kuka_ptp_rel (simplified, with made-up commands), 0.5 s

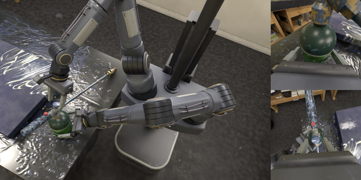R joints -14 -3 -45 118 -11 33 -23, 379 -415 276, 40 -2 -92, -10 -99 -2, 53. L joints -44 88 14 75 3 -27 146, 401 -403 95, 38 -80 -46, -90 -43 0, 110. Torso joints 531. Camera 629 -28 982, -55 -14 -82, -42 90 13

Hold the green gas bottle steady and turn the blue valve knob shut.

R: PTP_REL {A1 0.64, A2 2.85, A3 -1.14, A4 0.14, A5 4.62, A6 -2.43, A7 -4.24}
L: PTP_REL {A1 -0.15, A2 2.03, A3 0.34, A4 -3.52, A5 -0.29, A6 1.31, A7 -0.27}
L: GRIP(53.1)
